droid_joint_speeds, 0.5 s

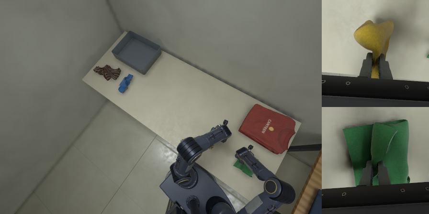R joints -20 64 2 97 -59 54 63, 454 -105 32, 6 -41 -91, 14 -90 42, 10. L joints -25 23 -20 112 -17 50 29, 406 184 204, -1 1 -100, 18 -98 -1, 12. Torso joints 550. Base. Camera 140 266 1341, 13 30 -94, 71 -69 -13

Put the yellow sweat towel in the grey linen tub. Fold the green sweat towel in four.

[-0.05, 0.02, 0.01, -0.02, 0.02, 0.03, 0.03, 0.93, 0.00, 0.00, 0.00, 0.00, 0.00, 0.00, 0.00, 0.93, 0.000, 0.000, 0.000, 0.000]
